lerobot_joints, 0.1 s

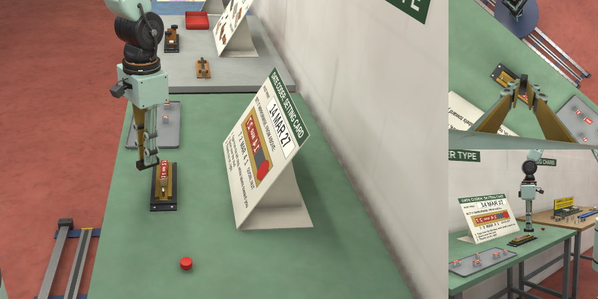R joints 47 27 130 1 23 11, 418 -408 108, 0 1 -100, 86 52 1, 19. Torso joints 158. Camera -664 -506 758, 86 -8 -51, -8 -100 2
{"j1.pos": 46.7, "j2.pos": 27.4, "j3.pos": 129.8, "j4.pos": 1.0, "j5.pos": 22.9, "j6.pos": 11.4, "grip.pos": 11, "t1.pos": 157.8}

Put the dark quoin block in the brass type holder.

{"j1.pos": 48.2, "j2.pos": 27.3, "j3.pos": 129.7, "j4.pos": -0.2, "j5.pos": 23.1, "j6.pos": -5.9, "grip.pos": 7, "t1.pos": 157.8}
